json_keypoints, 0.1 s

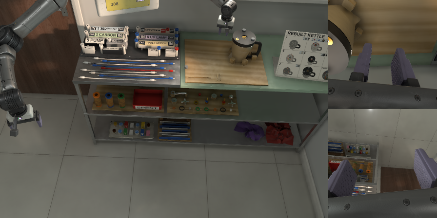R 490 -539 365, 0 0 -100, 0 -100 0, 94. L -30 605 238, 0 0 -100, -51 -86 0, 34. Base. Camera 1325 -182 1456, -57 17 -80, 26 97 2
{"right": {"points": [490.4, -539.1, 484.6, 490.5, -482.2, 364.6, 490.5, -596.2, 364.6]}, "left": {"points": [-29.6, 604.5, 358.1, -43.4, 581.4, 238.1, -15.9, 627.6, 238.1]}, "base": [0.0, 0.0, 0.000]}

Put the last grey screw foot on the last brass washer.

{"right": {"points": [490.2, -539.4, 484.8, 490.3, -482.4, 364.9, 490.3, -596.4, 364.8]}, "left": {"points": [-20.7, 550.6, 347.1, -29.6, 525.3, 227.0, -11.9, 576.0, 227.1]}, "base": [0.0, -0.1, 0.000]}
